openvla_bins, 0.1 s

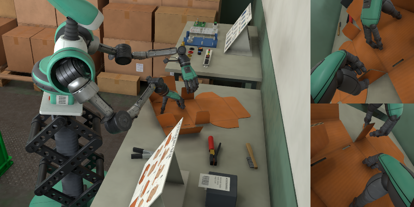R 86 28 1943, 1 86 51, 85 -28 45, 96, tips 12 -13 122, 21 106 124, 3 107 124, -12 107 122, -28 103 103. L 186 -75 2024, 15 84 52, -21 -49 85, 17, tips 16 -32 123, 21 -63 125, 4 -65 125, -12 -67 122, -28 -68 110. Base. Camera 993, 2 -87 -49

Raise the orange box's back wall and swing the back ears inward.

128 128 128 128 128 128 255 128 128 128 128 128 128 128 128 128 128 128 128 128 128 128 128 128 128 128 128 128 61 128 128 128 128 128 128 128 128 128 128 128 128 128 128 128 128 128 128
